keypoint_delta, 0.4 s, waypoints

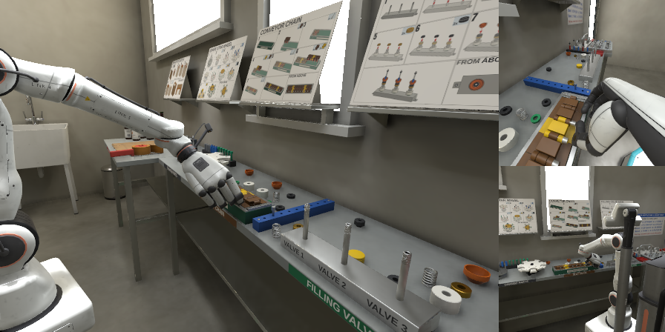R -41 319 783, 45 85 28, 53 0 -85, 8, tips 24 46 154, 25 88 157, 9 61 105, -14 57 94, -30 55 85. Base. Camera 364, 0 25 97, 100 -1 0

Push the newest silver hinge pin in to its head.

R506500504503500495498500503t500500500i500500499m500500500r500500500l500500500 B500500500
